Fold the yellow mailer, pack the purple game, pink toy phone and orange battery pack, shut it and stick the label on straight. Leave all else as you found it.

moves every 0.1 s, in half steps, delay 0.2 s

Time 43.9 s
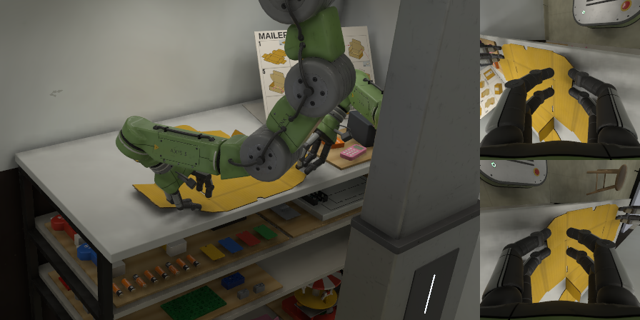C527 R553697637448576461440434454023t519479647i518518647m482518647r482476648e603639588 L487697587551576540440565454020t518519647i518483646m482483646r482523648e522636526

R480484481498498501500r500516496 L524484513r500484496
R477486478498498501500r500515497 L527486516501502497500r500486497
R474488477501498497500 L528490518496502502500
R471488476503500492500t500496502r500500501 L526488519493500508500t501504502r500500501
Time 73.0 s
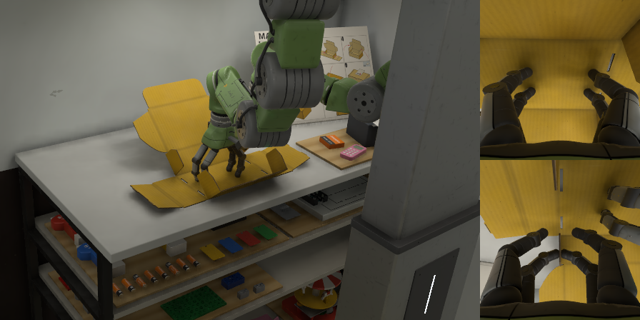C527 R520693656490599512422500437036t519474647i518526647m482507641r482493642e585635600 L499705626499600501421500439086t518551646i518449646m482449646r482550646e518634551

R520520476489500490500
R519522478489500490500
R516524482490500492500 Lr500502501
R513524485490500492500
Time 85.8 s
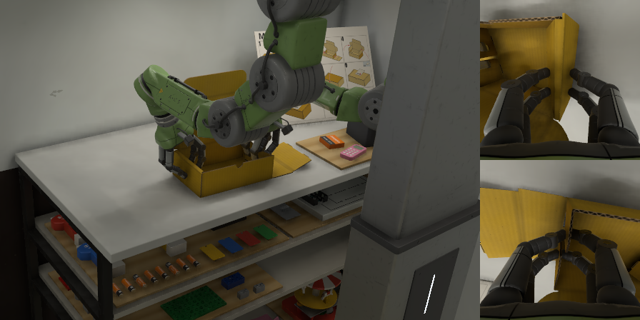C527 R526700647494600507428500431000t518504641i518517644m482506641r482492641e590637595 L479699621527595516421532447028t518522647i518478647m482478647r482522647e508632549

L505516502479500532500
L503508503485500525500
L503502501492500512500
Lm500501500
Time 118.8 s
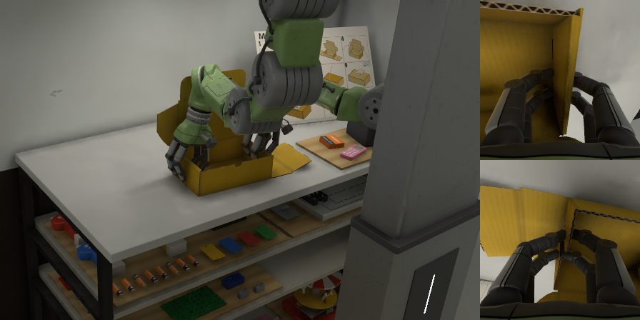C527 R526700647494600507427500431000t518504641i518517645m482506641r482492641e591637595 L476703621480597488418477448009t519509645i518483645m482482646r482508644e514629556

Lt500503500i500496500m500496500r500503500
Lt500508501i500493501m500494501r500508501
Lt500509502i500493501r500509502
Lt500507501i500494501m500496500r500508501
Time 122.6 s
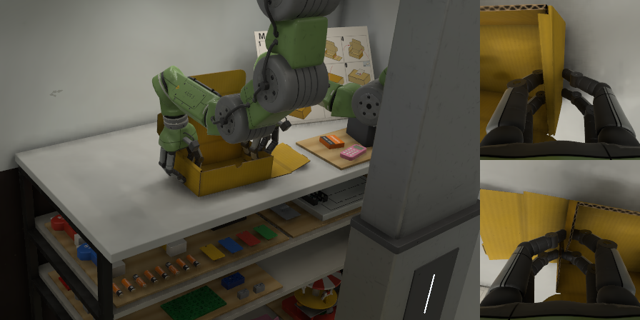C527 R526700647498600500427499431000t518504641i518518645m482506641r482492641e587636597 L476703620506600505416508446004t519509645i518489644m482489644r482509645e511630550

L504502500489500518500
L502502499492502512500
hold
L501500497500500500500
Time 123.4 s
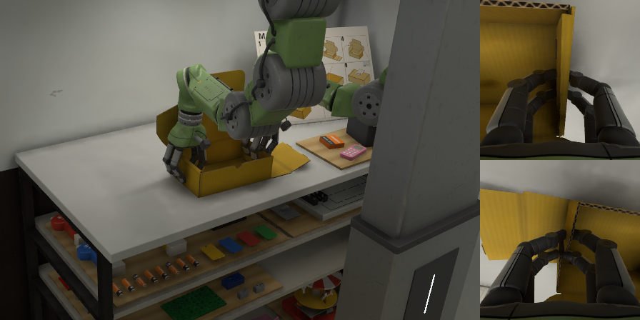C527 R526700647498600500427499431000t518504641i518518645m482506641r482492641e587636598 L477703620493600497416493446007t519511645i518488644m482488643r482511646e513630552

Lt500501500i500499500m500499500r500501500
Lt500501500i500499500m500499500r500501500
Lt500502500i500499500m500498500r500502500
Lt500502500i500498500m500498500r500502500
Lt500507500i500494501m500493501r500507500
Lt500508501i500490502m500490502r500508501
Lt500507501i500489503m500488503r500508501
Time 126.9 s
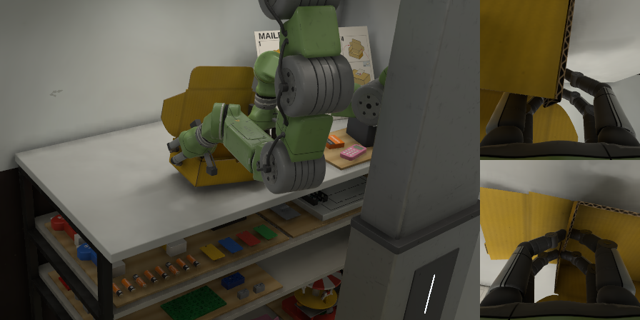C527 R526700647498600500427498431000t518504641i518518645m482506640r482492641e587636598 L475690622459567562416498446005t519509644i518488644m482485646r482507644e530637513

Lm500503500
L501498497502500499500t500492496m500506498r500503499
Lr500504500
Lm500506498r500504500
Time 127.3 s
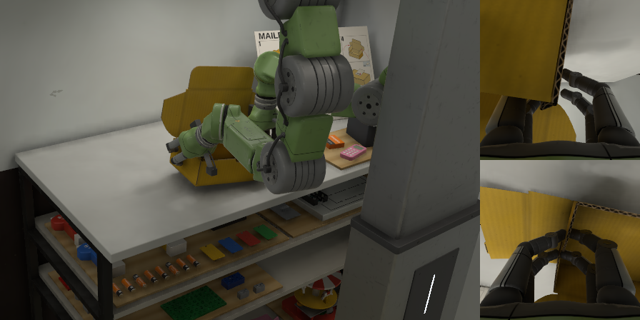C527 R526700647498600500427498431000t518504641i518518645m482506640r482492641e587636598 L475690622459566563416499446005t519507644i518487644m482482648r482509643e530637512

Lt500493497m500505499r500505502
hold
hold
hold
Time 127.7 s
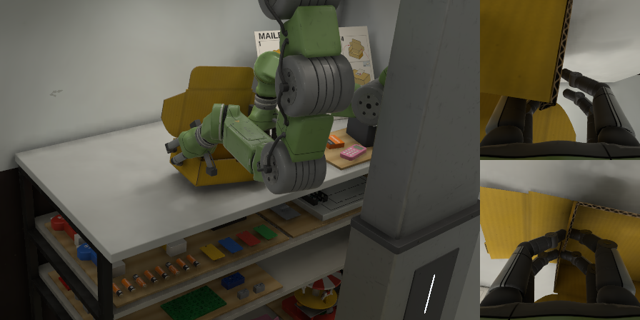C527 R526700647498600500427498431000t518504641i518518645m482506640r482492641e587636598 L475690622459566563416499446005t519507644i518487644m482482648r482515644e530637512

L502514499
L502528499
L502534499r500504500
L500530500m500502500
L502520499m500501500r500504500
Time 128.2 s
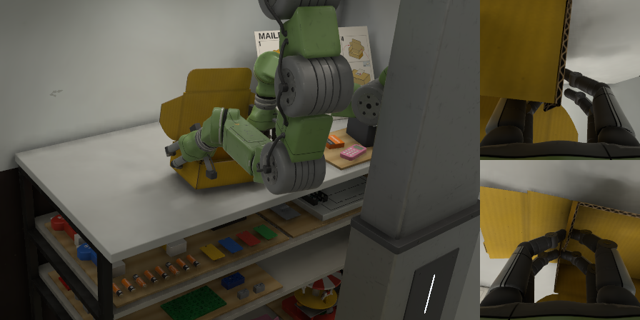C527 R526700647498600500427499431000t518504641i518518645m482506640r482492641e587636598 L475695622459566563416499446005t519508644i518487644m482484648r482516644e530637513

Lr500504500
Lm500501500r500505500
Lr500505500
hold
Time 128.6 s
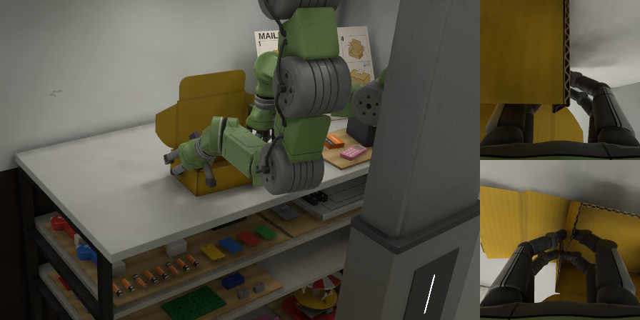C527 R526700647498600500427499431000t518504641i518518645m482506641r482492641e587636598 L475698622459566563416499446005t519508644i518487644m482485648r482520644e530638514

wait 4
Lt500496498i500504498r500503500
Lt500499500i500501500m500500501r500499500
Lt500501500i500499500m500499500r500501500
Lt500502500i500498500m500498500r500501500
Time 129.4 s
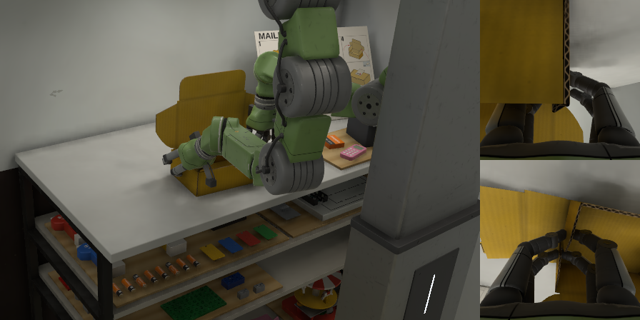C527 R526700647498600500427499431000t518504641i518518645m482506641r482492641e587636598 L475698622459566563416499446006t519508644i518486644m482485648r482526644e530638514

Lt500502500i500498500m500497499r500503500
L500500500t500502500i500498500m500496500r500503500
Lt500503500i500497500m500496500
Lr500501500
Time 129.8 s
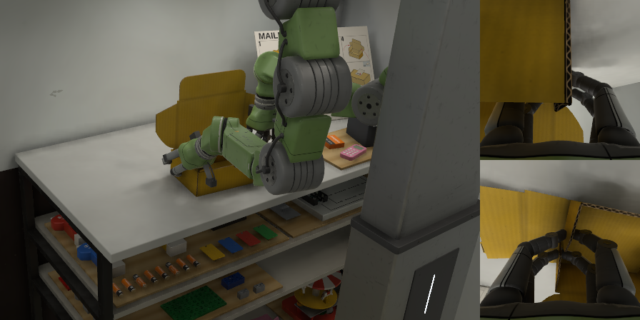C527 R526700647498600500427499431000t518504641i518518645m482506641r482492641e587636598 L475697622459566563416499446012t519511645i518483644m482482648r482528644e530638514

Lr500498500
Lr500496500
Lr500495500
Li500502499r500495500
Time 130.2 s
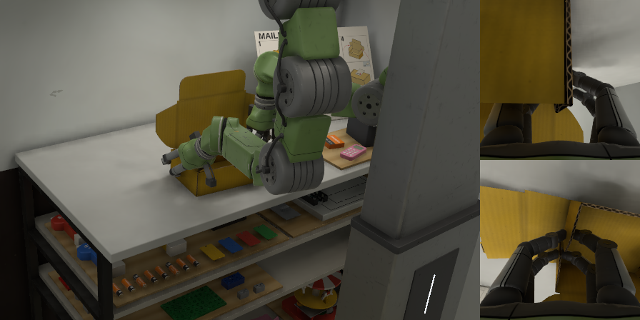C527 R526700647498600500427499431000t518504641i518518645m482506641r482492641e587636598 L475698622459566563416499446018t519513645i518479645m482479648r482527644e530638514

L501500502r500496500
L496500506500502500500i500503499r500496500
L493498508r500496500
L492498510500502500500
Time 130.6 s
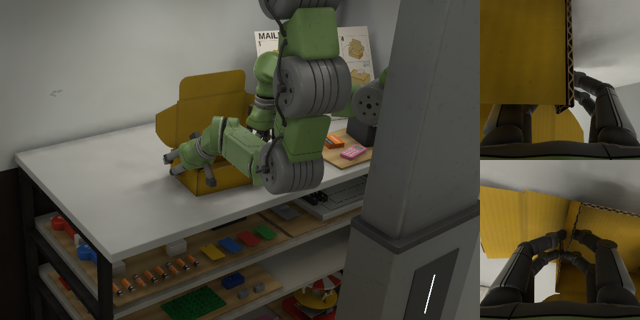C527 R526700647498600500427499431000t518504641i518518645m482506641r482492641e587636598 L474698623460566563415499447017t519513645i518480644m482479648r482521644e529638515

L494498507i500503500
Lr500499500
hold
Li500503500
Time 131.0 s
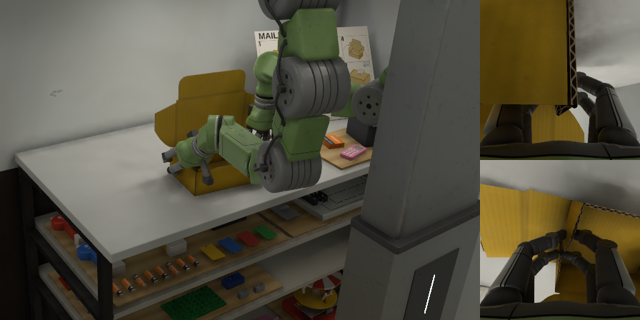C527 R526700647498600500427499431000t518505641i518518645m482506641r482492641e587636598 L473698624460567563415499447017t519513645i518481644m482479648r482518644e529638516

hold
L500500500t500499502i500496502m500509498r500500502
hold
Lt500498502m500508499r500499502
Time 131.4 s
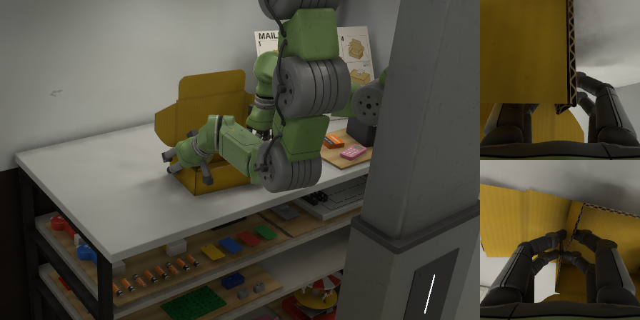C527 R526700647498600500427499431000t518505641i518518645m482506641r482492641e587636598 L473698624460567563415499447017t519513645i518480645m482481648r482519645e529638516

Lt500496500m500502499r500497500
Lt500495500i500499500m500501499r500496500
Lt500494500r500495500
Lt500500499
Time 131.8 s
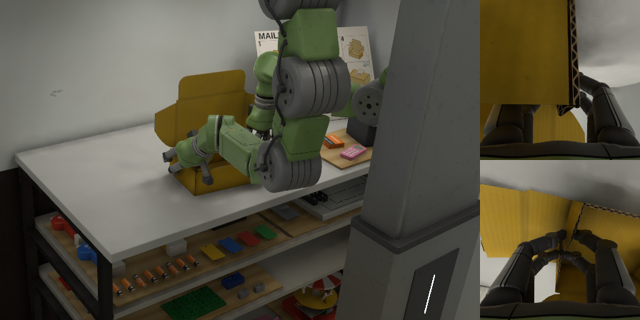C527 R526700647498600500427499431000t518505641i518518645m482506641r482492641e587636598 L473698625460566563415499447018t519510647i518476646m482483647r482516646e529638516

Lr500496500
Lr500495500
hold
Lr500495500
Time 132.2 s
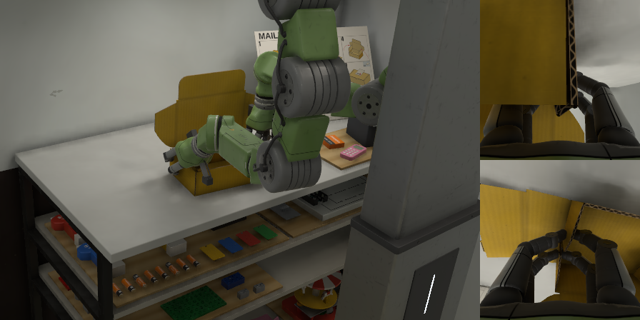C527 R526700647498600500427499431000t518505641i518518645m482506641r482492641e587636598 L473698625460566563415499447019t519511646i518476646m482483647r482511646e529638516

Lr500499500
Lt500496499i500506499m500507498r500494498
Lt500493497i500511497m500512495r500490495
hold
Li500505499
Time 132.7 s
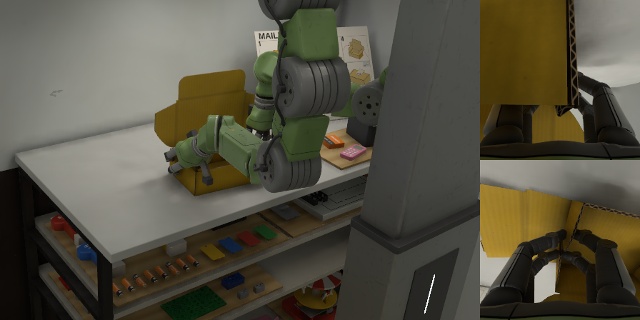C527 R526700647498600500427499431000t518505641i518518645m482506641r482492641e587636598 L473698624460567563415499447013t519509646i518480646m482484647r482508646e529638516

Lt500497499i500502500m500509497r500494498
hold
Li500502499
hold
L502500499
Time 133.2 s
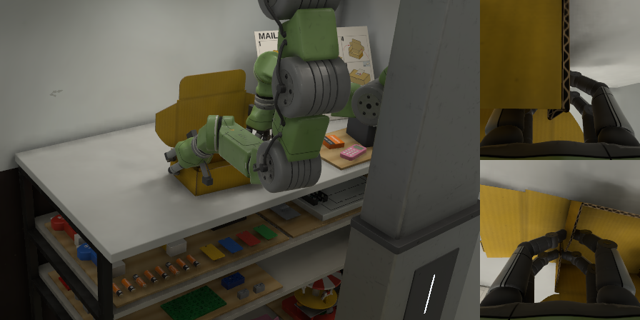C527 R526700647498600500427499431000t518505641i518518645m482506641r482492641e587636598 L473698624460567563415499447007t519507645i518484644m482485646r482506645e529638516

L502504499
L502506499
L502510499
L502514499
L501516497
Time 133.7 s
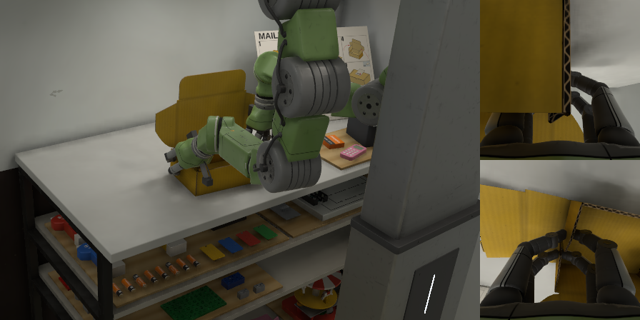C527 R526700647498600500427499431000t518505641i518518645m482506641r482492641e587636598 L473698625460566564415499447007t519507645i518485644m482486646r482506645e529638517

L501518497
L501520497
L501518497
hold
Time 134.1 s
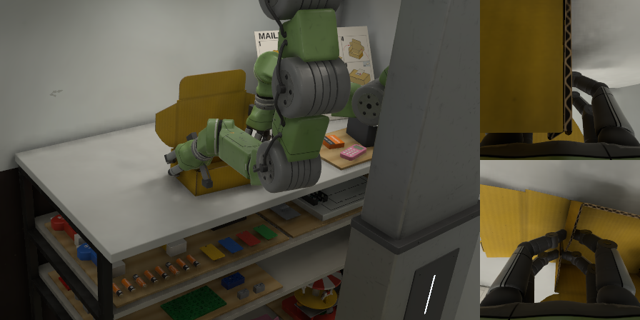C527 R526700647498600500427499431000t518505641i518518645m482506641r482492641e587636598 L473700625460566564415499447006t519507645i518485644m482486645r482506645e529638517

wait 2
L503514497
L503518497
L502520495
L502518495
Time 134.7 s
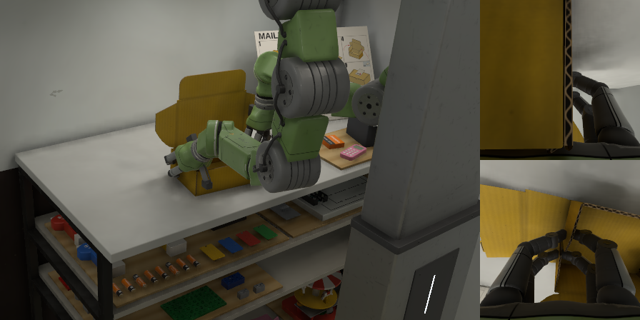C527 R526700647498600500427499431000t518505641i518518645m482506641r482492641e587636598 L473701625460566564415499447007t519507645i518485644m482486645r482507645e528639517

hold
hold
L502518495503500501500
L504520494507500506500
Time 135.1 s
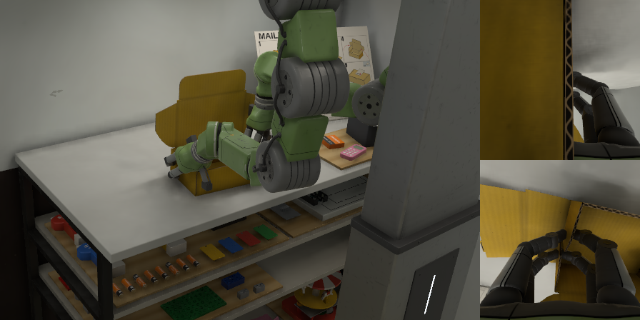C527 R526700647498600500427499431000t518505641i518518645m482506641r482492641e587636598 L473701625460566564415499448007t519507645i518485644m482486645r482507645e528639518

L503520492507500506500
L503522492509500505500
hold
hold
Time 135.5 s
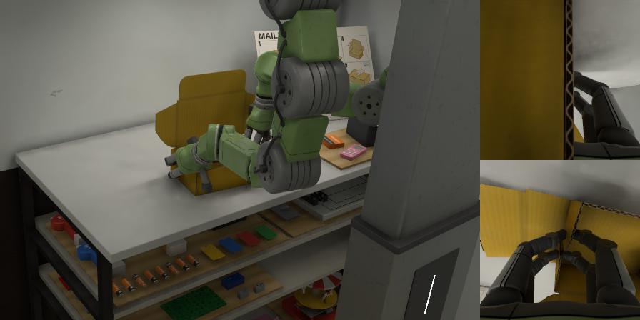C527 R527700647498600500427499431000t518505641i518518645m482506641r482492641e587636598 L473701625459563566415500448007t519508645i518485644m482486646r482507646e529639517

hold
hold
Lt500494497i500503499m500511496r500490495
L499522489t500489495i500511496m500519492r500482491
Lt500485492i500516493m500524488r500478487
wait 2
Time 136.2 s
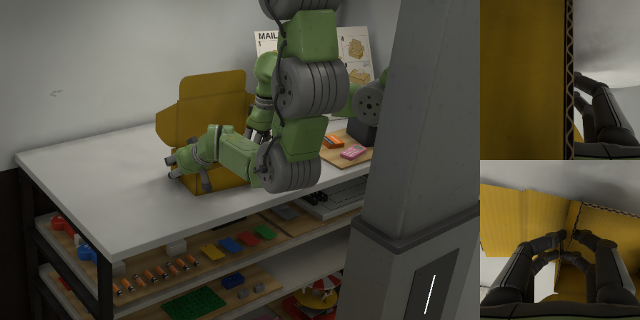C527 R527700647498600500427499431000t518505641i518518645m482506641r482492641e587636598 L473701625460564566415500448004t518507645i518487643m482487646r482506645e529639517

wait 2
Lt500493497i500507497m500512495r500489495
Lt500499500i500501500m500501500r500499500
Lt500501500i500499500m500499500r500501500
Lt500501500i500498500m500499500r500501500
Lt500502500i500498500m500498500r500501500
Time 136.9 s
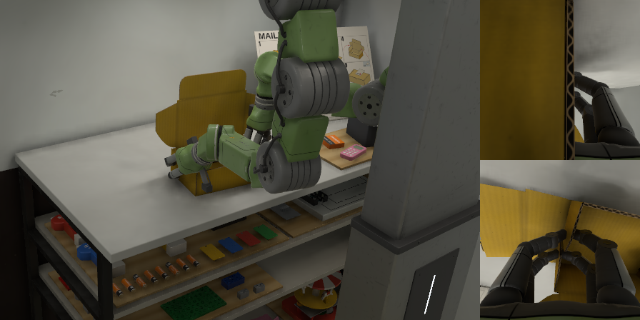C527 R527700647498600500427499431000t518505641i518518645m482506641r482492641e587636598 L473701625460564566415500448007t518509645i518486644m482485646r482508646e529639517

Lt500502500i500497500m500497500r500502500
L499520489508498507500t500511500i500491501m500492500r500512500
Lt500512500i500491502m500494500r500515500
L497522488t500508500i500494502r500511500
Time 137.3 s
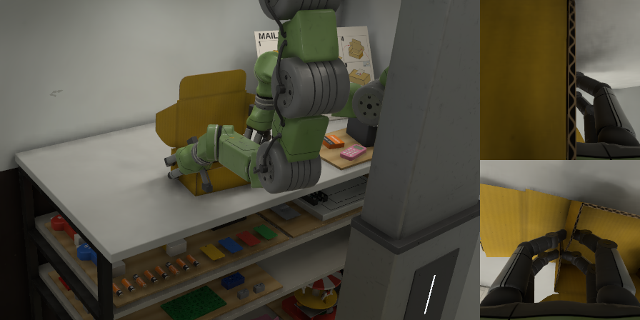C527 R527700647498600500427499431000t518505641i518518645m482506641r482492641e587636598 L473701625460564566414500449020t518516646i518480644m482480646r482515646e529639517

Lt500503501i500498502r500504501
Li500501501
Li500502501
Li500502500
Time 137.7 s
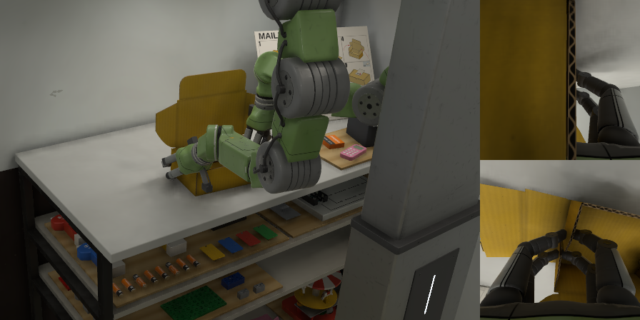C527 R527700647498600500427499431000t518505641i518518645m482506641r482492641e587636598 L474701625461564566414500449030t518522646i518476646m482478646r482523647e529639517

hold
L497516488505496506500
L498508490502496504500
L494498492498494501500
L496488495493496499500
